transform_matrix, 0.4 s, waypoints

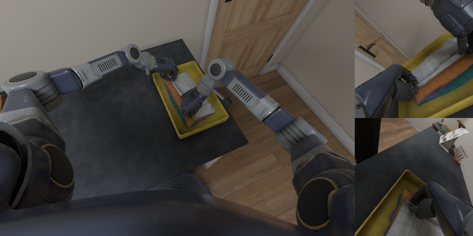R 420 -26 35, 5 -10 -99, -48 87 -11, 0, tips 16 42 123, 21 56 125, 4 51 126, -13 48 121, -27 51 109. L 587 88 47, 8 -15 -98, -48 86 -17, 0, tips 16 -44 122, 22 -58 125, 4 -59 125, -12 -54 121, -28 -56 110. Base. Head 6 64. Camera 96 7 653, 43 4 -90, 10 -99 0
right matrix: -0.874 -0.483 0.050 0.420 -0.486 0.868 -0.100 -0.026 0.005 -0.112 -0.994 0.035; gripper: 0.000; thumb: 0.016 0.042 0.123; index: 0.021 0.056 0.125; middle: 0.004 0.051 0.126; ring: -0.013 0.048 0.121; little: -0.027 0.051 0.109
left matrix: -0.875 -0.478 0.084 0.587 -0.485 0.861 -0.151 0.088 0.000 -0.173 -0.985 0.047; gripper: 0.000; thumb: 0.016 -0.044 0.122; index: 0.022 -0.058 0.125; middle: 0.004 -0.059 0.125; ring: -0.012 -0.054 0.121; little: -0.028 -0.056 0.110
base: 0.000 0.000 0.000
head: 0.101 1.120

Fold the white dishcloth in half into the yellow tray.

right matrix: -0.874 -0.483 0.050 0.420 -0.485 0.869 -0.100 -0.026 0.005 -0.111 -0.994 0.035; gripper: 0.001; thumb: 0.016 0.036 0.123; index: 0.021 0.059 0.125; middle: 0.004 0.058 0.125; ring: -0.013 0.060 0.121; little: -0.028 0.062 0.109
left matrix: -0.875 -0.477 0.083 0.588 -0.484 0.862 -0.150 0.088 0.000 -0.171 -0.985 0.047; gripper: 0.004; thumb: 0.015 -0.036 0.124; index: 0.021 -0.059 0.125; middle: 0.004 -0.060 0.126; ring: -0.012 -0.060 0.121; little: -0.028 -0.062 0.110
head: 0.101 1.119
